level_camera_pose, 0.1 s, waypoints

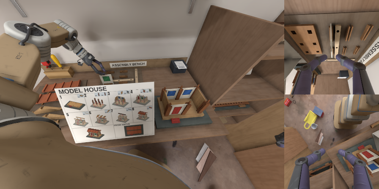R 383 264 47, 0 100 -1, -90 0 43, 34, tips 0 -25 146, 0 25 147. L -277 416 558, 50 87 5, -10 0 99, 22, tips 0 20 146, 0 -19 147. Base. Head 25 50. Camera 552, 0 77 64, 100 0 0
R596566262500600499410500543034t500500500i500500500 L431604390550587505490500599022t500500500i500500500 B500500500 E500500

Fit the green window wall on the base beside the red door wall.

R596566262500600501409500543035 L431605390549587505489500599023t500501500i500499500 B500499501 E499500
